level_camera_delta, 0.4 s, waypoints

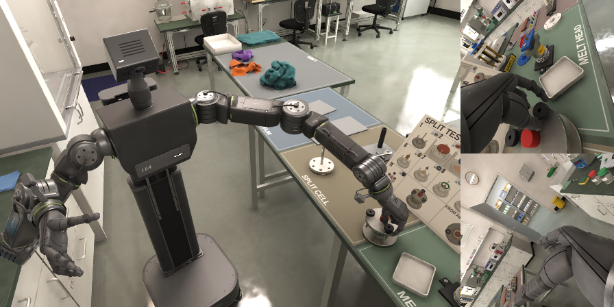R -311 443 346, 98 -4 -18, -16 27 -95, 81, tips 13 -10 103, 18 89 104, 3 90 105, -11 90 102, -24 88 86. L 419 759 584, 0 100 0, -79 0 62, 8, tips -3 -25 105, 27 -53 105, 6 -38 62, -8 -35 55, -18 -33 50. Base. Camera 852, -5 60 80, 100 8 0

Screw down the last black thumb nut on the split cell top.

R500500501 L500499501500501500506t517503499i485498500m500500500r500500499l500500500 B500500500
